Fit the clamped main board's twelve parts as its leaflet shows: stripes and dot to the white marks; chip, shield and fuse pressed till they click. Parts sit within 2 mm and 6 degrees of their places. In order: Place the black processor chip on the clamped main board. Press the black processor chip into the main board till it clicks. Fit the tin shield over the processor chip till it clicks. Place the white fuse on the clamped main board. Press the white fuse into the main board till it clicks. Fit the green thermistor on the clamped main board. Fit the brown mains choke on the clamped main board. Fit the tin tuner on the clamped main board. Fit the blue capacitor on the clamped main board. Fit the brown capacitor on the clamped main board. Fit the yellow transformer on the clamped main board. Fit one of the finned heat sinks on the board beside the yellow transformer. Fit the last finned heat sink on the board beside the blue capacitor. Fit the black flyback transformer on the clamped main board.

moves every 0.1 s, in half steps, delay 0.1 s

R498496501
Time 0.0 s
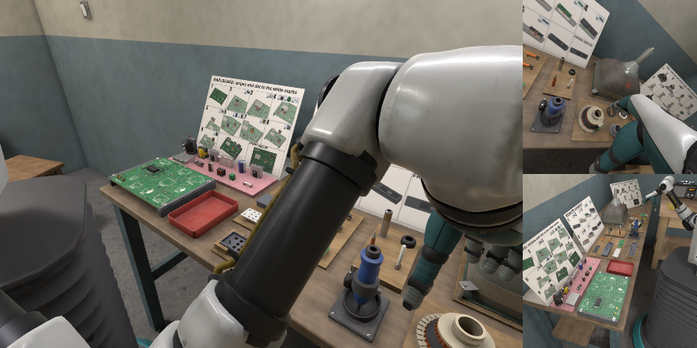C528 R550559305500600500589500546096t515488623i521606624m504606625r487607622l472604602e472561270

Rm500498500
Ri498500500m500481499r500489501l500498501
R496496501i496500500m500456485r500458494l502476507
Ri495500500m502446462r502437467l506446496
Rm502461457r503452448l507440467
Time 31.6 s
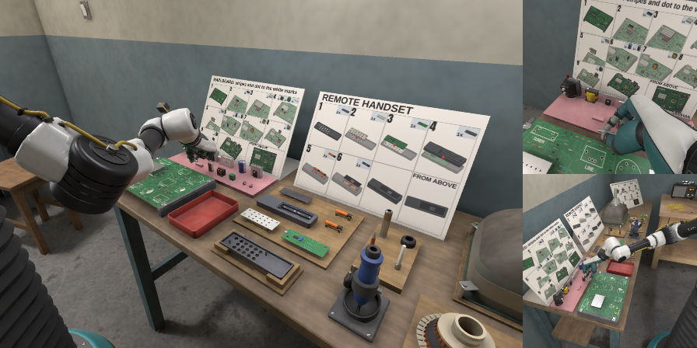C528 R439597462463588530564500577000t515537624i516554625m506544564r490543557l478541552e432552347

R389494481
R392494472500502500500r499500499
R394494460l500501499
R396494455500502500500
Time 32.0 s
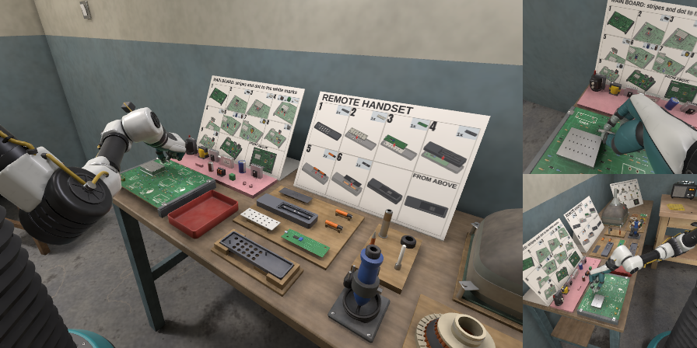C528 R417596456464588531566500575000t515538624i516554625m506545563r490543556l478542551e418564342

R398496450
R398498450500502500500
R409504454
R422508462
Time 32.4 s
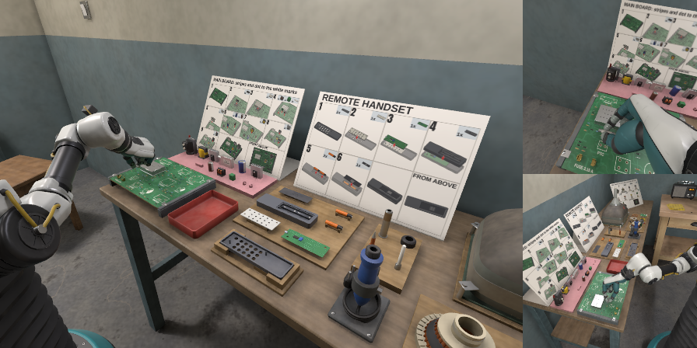C528 R397596446465588532567500574000t515538624i516554625m506545563r489543556l478542551e393575334

R449514475
R471516488t502506498i501495498l501499500
R490512497t501504499i500497499m500500501r500500502l501499502
Rm500500503r500499503
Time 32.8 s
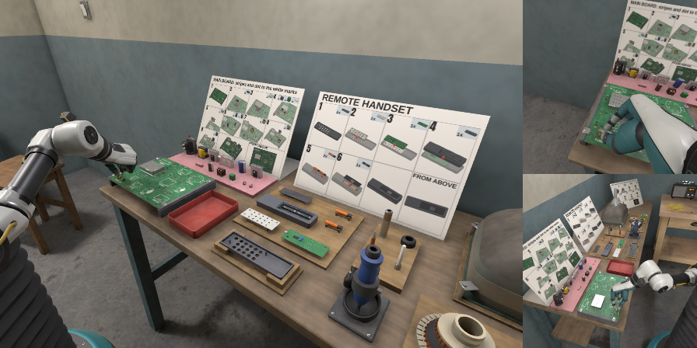C528 R390599443465588532567500575000t516538624i516554625m506545564r490542557l478541551e381577332

Rm500499503l501499503
Rm500499503r500499502
hold
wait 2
R499498503
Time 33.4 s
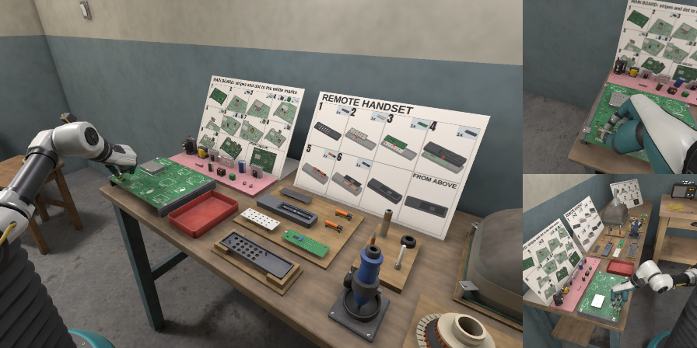C528 R390599443465588531567500575000t516538624i516555626m506544568r490541560l479540554e381577332

R501500502
hold
hold
hold
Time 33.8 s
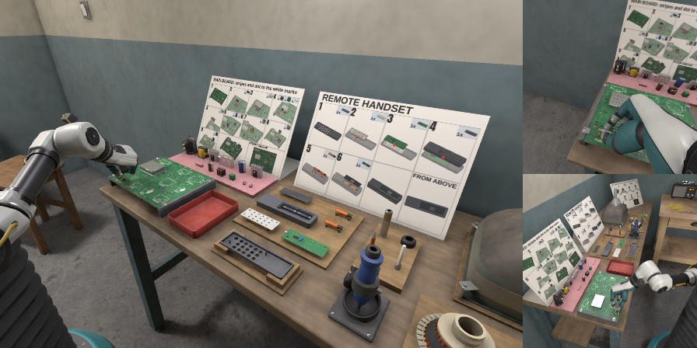C528 R391599443465588532566500575000t516538624i516555626m506544568r490541560l479540554e382577332

R496502500500498500500
R496506500500494500500
R496508500
R498506501
R498506501
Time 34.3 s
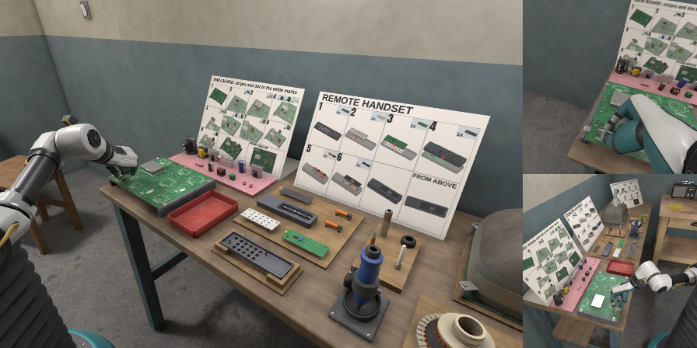C528 R390601443464588531564500576000t516538624i516555626m506544568r490541560l479540554e382577331

R498506501
hold
R497502499
hold
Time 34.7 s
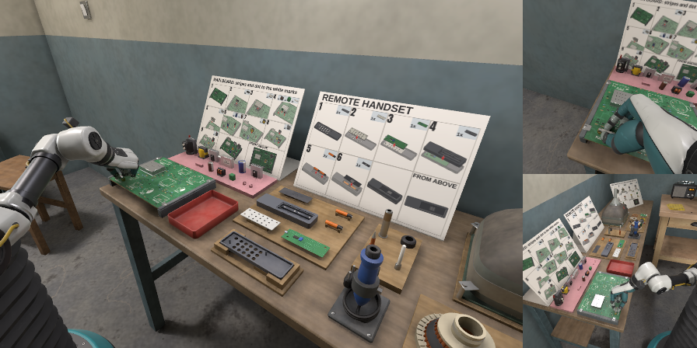C528 R390602443464588531565500576000t516538624i516555626m506544568r490541560l479540554e382577331

Rt500505498i501494498
Ri501493498
Rt500506498m500501499r500501499l500500499
Rt500507498i501492497m500501498r500501498
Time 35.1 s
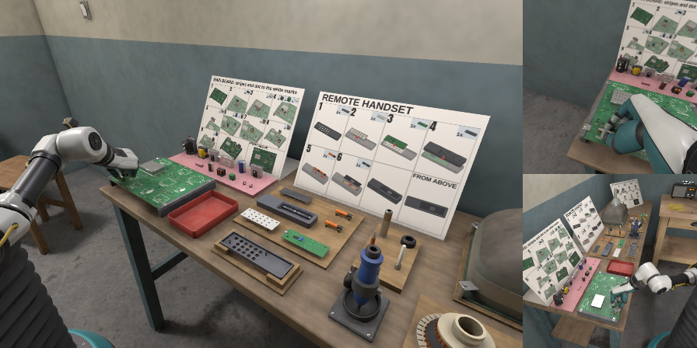C528 R390602443464588531565500576000t516538624i516555626m506544568r490541560l479540554e382577331

Rt500503499i501496499m500500499r500500499
R497498499t500499500i500501500m500499501r500499501l500500501
Rt500497500i500502500
Rt500496500i499504500
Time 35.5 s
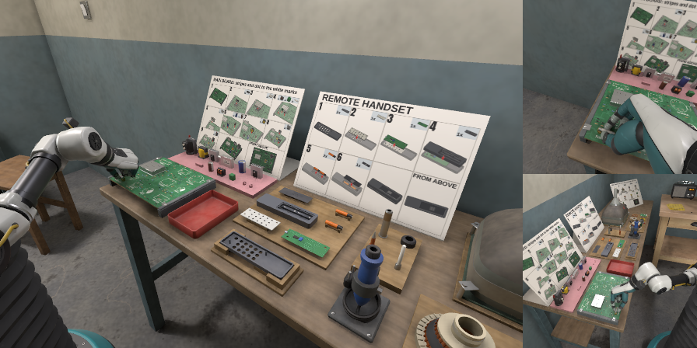C528 R390602443464588531565500576000t516537624i516557626m506544567r490541560l478540554e382577331

R498494501t500496500
R498486501t500499500
R498480501t500499500i500503499m500500502r500500502l501500501
R498480501t499499501m500500504r500499503
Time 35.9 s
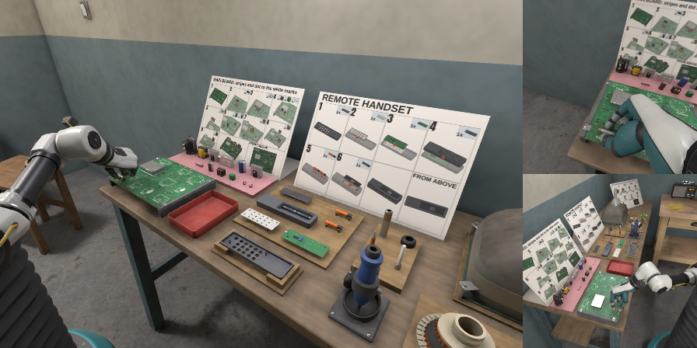C528 R390601443464588531565500576002t516534624i516560626m506544568r490541561l478540555e382577331

R498484501i500502500m500500505r500499503l500500502
R498488501t499499500m500499503r500499503
Rm500500502r500500502l500500502
Rr500500502
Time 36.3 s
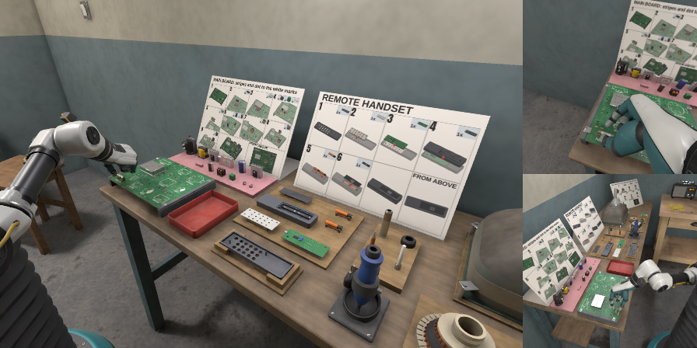C528 R390599443464588531565500576005t515533624i516562626m507543573r490540565l478540557e383577332

Rm500501501l500500501
R500500500t500504500i500495500r500500501l501499502
R500504500500496500500
R500506500500494500500t500504500i501494500
R500506500t500504500i501494500
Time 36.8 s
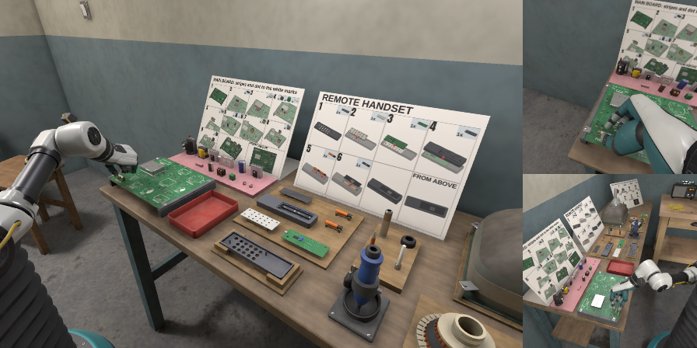C528 R390599443463588530563500578000t515536624i516557626m507544574r490540566l479539559e385577331

R498504501500498500500i501494499
R498502501t500504500
R498502501t500504500
R498504501t500503500i500499500
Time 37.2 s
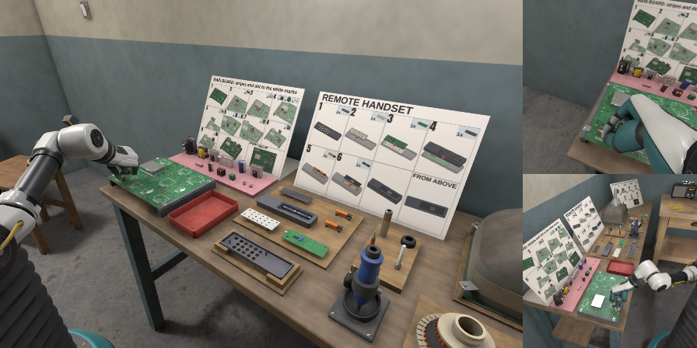C528 R391601443463588530562500578000t515540624i517552625m507544574r490540566l479539559e385577331

R497504499t501506498i501493498r500500499
R497506499m500500498r500501498l500500498
R498510501t500507498i501493498m500500497
R498512501r500501498
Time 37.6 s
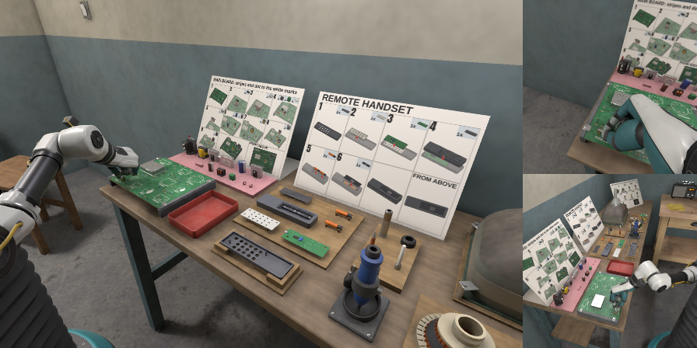C528 R391601443463588530562500578000t516541624i517551625m507544572r490541564l479539558e385577331

R497512499l500500499
Rt500508497i501493497m500500499r500500499
Rt500509497i501492497r500500499
R497508499
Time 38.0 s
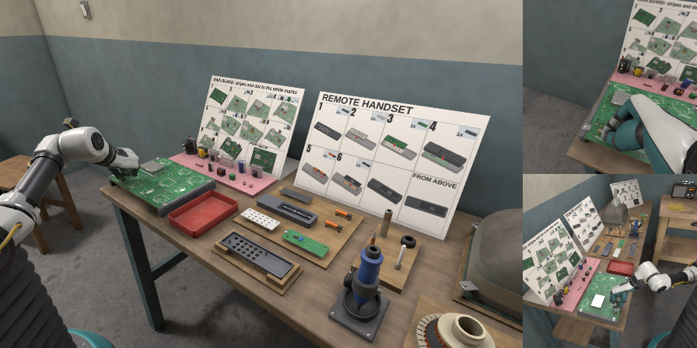C528 R391602443463588530562499578000t515540625i517551625m507544570r490541563l478539557e385577331

hold
hold
R500492500t500507498i501494498
R503478503500500500500t500499499i500502500m500500502r500500501l501500501
R524472518t500491500i498513501m500500503r500500502l500500502
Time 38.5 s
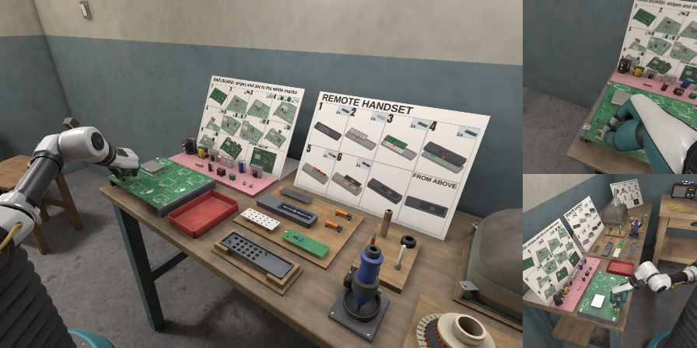C528 R391601443463588530562500578000t515540625i517551626m507544570r490541563l478539557e386576331

R547474533503500501500t500488500i498514500m500500503r500499503l500500502
R572480547r500500502l500500502
R584486555501500502500r500500501
R593490560501500502500
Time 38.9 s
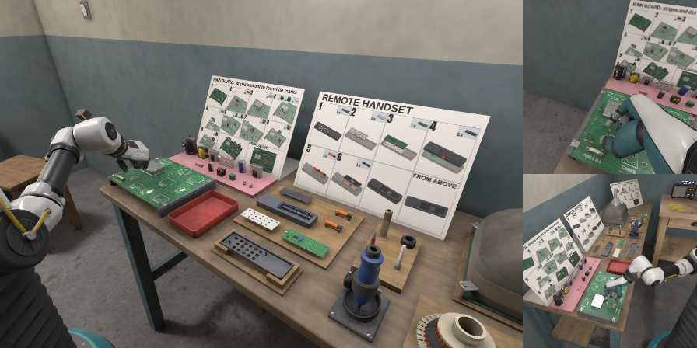C528 R402597450462587531562499578010t515529624i515565626m507544574r490540566l478539559e407570338

R595492559
R598492552503500501500
R601492542
R605492527503502501500
